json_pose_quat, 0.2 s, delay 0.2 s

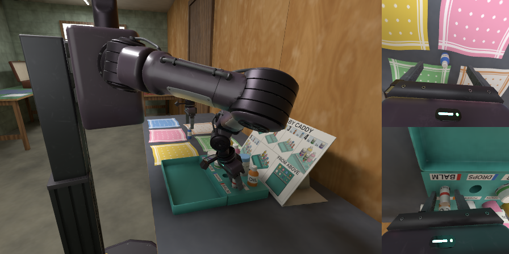R 440 -208 58, 39 -4 -92, 8 100 -1, 45. L 532 400 102, 0 0 -100, 19 98 0, 110. Base. Camera 2 -699 493, 42 85 -32, 90 -44 1
{"right": {"position": [0.440, -0.208, 0.058], "rotation": [0.199, 0.037, 0.979, -0.011], "gripper": 0.045}, "left": {"position": [0.532, 0.400, 0.102], "rotation": [0.000, -0.093, -0.996, 0.002], "gripper": 0.110}, "base": [0.000, 0.000, 0.000]}

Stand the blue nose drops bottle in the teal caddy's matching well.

{"right": {"position": [0.440, -0.208, 0.077]}, "left": {"position": [0.532, 0.399, 0.093], "rotation": [0.001, -0.089, -0.996, 0.002], "gripper": 0.093}}
